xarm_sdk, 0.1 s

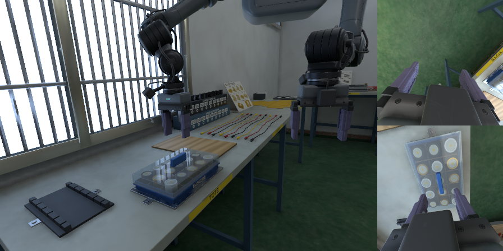R 438 -348 162, 0 0 -100, 34 94 0, 60. L 463 33 170, 0 0 -100, 0 -100 0, 94. Base. Camera 1025 -135 332, -93 -27 -24, -27 96 -6
right.set_servo_cartesian([437.9, -348.2, 161.9, 179.9, -0.2, 160.1])
right.set_gripper_position(547)
left.set_servo_cartesian([463.0, 33.2, 170.5, -180.0, 0.0, 0.0])
left.set_gripper_position(850)
base.move(0.0, 0.0, 0.0)

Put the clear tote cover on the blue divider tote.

finish()
